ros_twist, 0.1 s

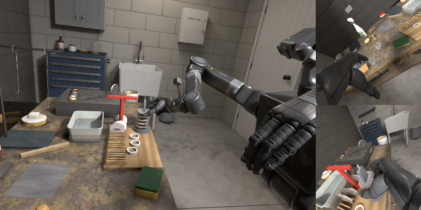R 547 -274 105, 86 -1 -51, 0 -100 2, 47, tips 14 5 124, 15 90 126, 7 44 66, -10 42 58, -22 41 53. L 381 281 238, 0 0 -100, -100 0 0, 96, tips 15 12 123, 21 -106 124, 4 -106 125, -13 -107 122, -28 -104 102. Base. Camera 657 542 411, -19 -93 -32, -98 16 12

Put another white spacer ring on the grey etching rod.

right_twist: {linear: {x: 0.000, y: 0.000, z: 0.000}, angular: {x: 0.00, y: 0.00, z: 0.00}}
right_gripper: {position: 0.049}
right_thumb: {thumb_x: 0.000, thumb_y: 0.000, thumb_z: 0.000}
right_index: {index_x: 0.000, index_y: 0.000, index_z: 0.000}
right_middle: {middle_x: 0.000, middle_y: -0.007, middle_z: 0.017}
right_ring: {ring_x: 0.000, ring_y: 0.000, ring_z: 0.000}
right_little: {little_x: -0.001, little_y: 0.004, little_z: -0.013}
left_twist: {linear: {x: 0.000, y: 0.000, z: 0.000}, angular: {x: 0.00, y: 0.00, z: 0.00}}
left_gripper: {position: 0.096}
left_thumb: {thumb_x: 0.000, thumb_y: 0.000, thumb_z: 0.000}
left_index: {index_x: 0.000, index_y: 0.000, index_z: 0.000}
left_middle: {middle_x: 0.000, middle_y: 0.000, middle_z: 0.000}
left_ring: {ring_x: 0.000, ring_y: 0.000, ring_z: 0.000}
left_little: {little_x: 0.000, little_y: 0.000, little_z: 0.000}
cmd_vel: {linear: {x: 0.000, y: 0.000}, angular: {z: 0.00}}
